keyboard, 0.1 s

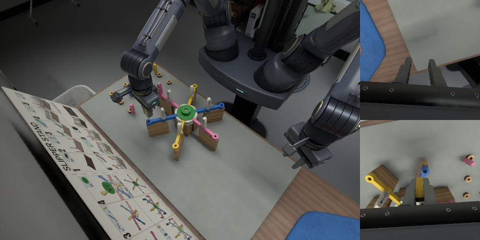R -128 625 460, 0 100 0, -66 0 75, 12. L 327 608 265, 0 100 0, -37 0 93, 32. Base. Camera 817, -2 83 56, 100 2 0

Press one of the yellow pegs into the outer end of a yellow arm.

R> d19 s20 q6 x12
